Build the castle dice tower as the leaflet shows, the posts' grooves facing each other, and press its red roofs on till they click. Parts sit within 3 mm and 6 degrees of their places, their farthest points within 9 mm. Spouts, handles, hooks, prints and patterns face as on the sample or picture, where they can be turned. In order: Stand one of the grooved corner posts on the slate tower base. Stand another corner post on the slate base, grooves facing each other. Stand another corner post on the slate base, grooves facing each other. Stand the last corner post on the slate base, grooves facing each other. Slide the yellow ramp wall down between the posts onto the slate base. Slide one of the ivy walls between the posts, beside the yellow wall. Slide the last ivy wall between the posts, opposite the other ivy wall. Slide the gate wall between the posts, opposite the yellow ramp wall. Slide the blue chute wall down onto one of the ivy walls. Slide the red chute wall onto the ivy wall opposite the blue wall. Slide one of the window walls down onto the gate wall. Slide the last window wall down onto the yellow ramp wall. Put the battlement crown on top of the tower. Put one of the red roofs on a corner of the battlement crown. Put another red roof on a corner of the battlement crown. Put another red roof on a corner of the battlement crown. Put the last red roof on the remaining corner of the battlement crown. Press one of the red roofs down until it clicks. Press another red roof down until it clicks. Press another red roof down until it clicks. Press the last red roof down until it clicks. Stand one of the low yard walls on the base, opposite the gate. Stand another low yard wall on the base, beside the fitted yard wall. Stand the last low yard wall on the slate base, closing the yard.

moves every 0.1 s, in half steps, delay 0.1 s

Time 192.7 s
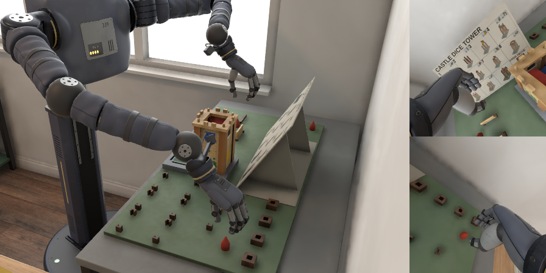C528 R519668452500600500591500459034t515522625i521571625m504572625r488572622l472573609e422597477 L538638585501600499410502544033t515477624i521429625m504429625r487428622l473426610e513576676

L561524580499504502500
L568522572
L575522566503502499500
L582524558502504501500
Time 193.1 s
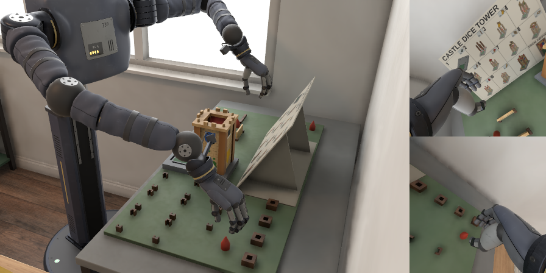C528 R519668453500600500591500459034t515522625i521571625m504572625r488572622l472573609e422597477 L553643602501600500411501546034t515477624i521429625m504429625r487428622l473426610e503579688

L588524551
L589526550500502500500
L588528545501504498500
L589534537
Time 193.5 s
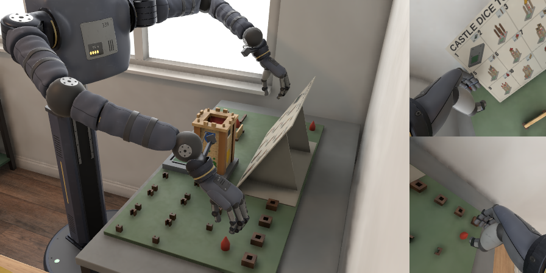C528 R519668453500600500591500459034t515522625i521571625m504572625r488572622l472573609e422597477 L573649613500600500412500548034t515477624i521429625m504429625r487428622l473426610e504579687

L588542526
Re500502500 L586552519500502500500e544502447
L585558512e547504436
L585558510501502498500
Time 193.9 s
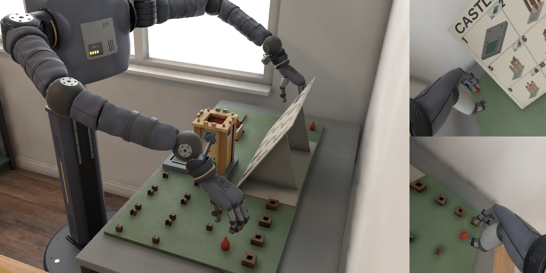C528 R519668453500600500591500459034t515522625i521571625m504572625r488572622l472573609e422597477 L592660618500600499413500549034t515477624i521429625m504429625r487428622l473426610e514580675

L581560511
L577556510501502498500
L569550509
L547538505500502500500
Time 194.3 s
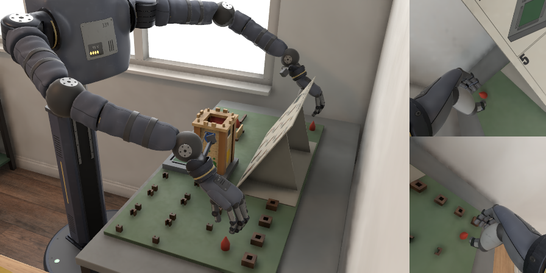C528 R519668452500600500591500459034t515522625i521571625m504572625r488572622l472573609e422597477 L611673621500600500414500550034t515477624i521429625m504429625r487428622l473426610e522590658

L525524500
L511510499
hold
hold
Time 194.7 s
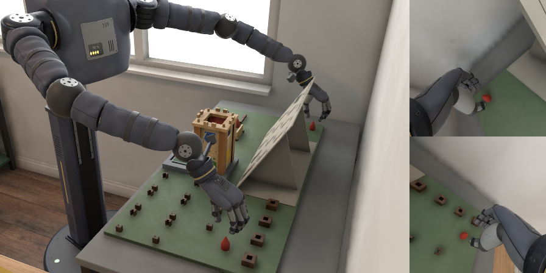C528 R519668452500600500591500459034t515522625i521571625m504572625r488572622l472573609e422597477 L613675621500600500414500551034t515477624i521429625m504429625r487428622l473426610e523595652

hold
hold
L500512500
L499526502
L499536502
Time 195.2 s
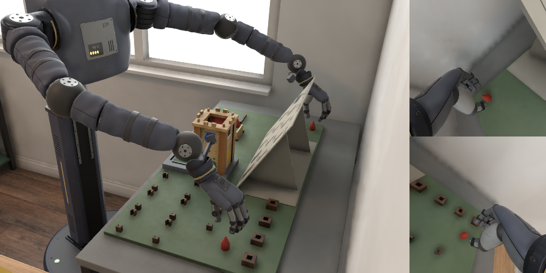C528 R519668452500600500591500459034t515522625i521571625m504572625r488572622l472573609e422597477 L613677622500600500414500551034t515477624i521429625m504429625r487428622l473426610e523598650

L500538500
L501532498
L500524500
L499514502
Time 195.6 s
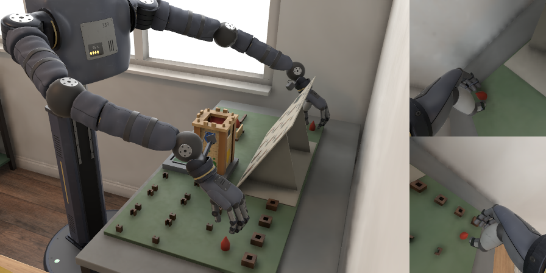C528 R519668452500600500591500459034t515522625i521571625m504572625r488572622l472573609e422597477 L613685622500600500414500551034t515477624i521429625m504429625r487428622l473426610e522604644

hold
L500498500
Lt500497500i500503500m500504500r500505500l500503500
Lt500491500i500509500l500509500
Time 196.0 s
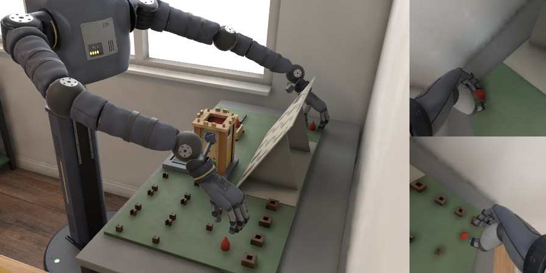C528 R519668453500600500591500459034t515522625i521571625m504572625r488572622l472573609e422597477 L613686622500600500414500551033t515477624i521429625m504429625r487428622l473426610e522605644

Lt500494500i500504500m500505500r500505500l500504500
Li500505500m500505500r500505500l500505499
Lt500498500i500503500r500505500l500503499
Lt501491497i500506498m500502499l500503500
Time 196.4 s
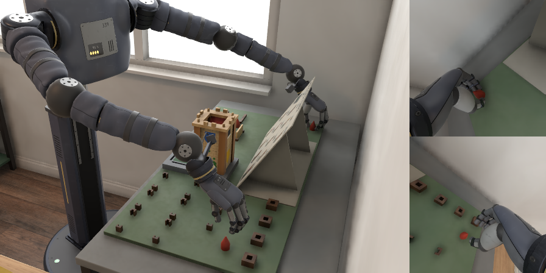C528 R519668452500600500591500459034t515522625i521571625m504572625r488572622l472573609e422597477 L613686622500600500414500551021t515471624i521435625m504436625r487435622l473433609e522605644

Lt502478492i500511496m500504498r500504500l500503500
Lt503472489i499514495m500506497
Lt503477491
Lt503478492i499516495m501508497r500501500l500502500
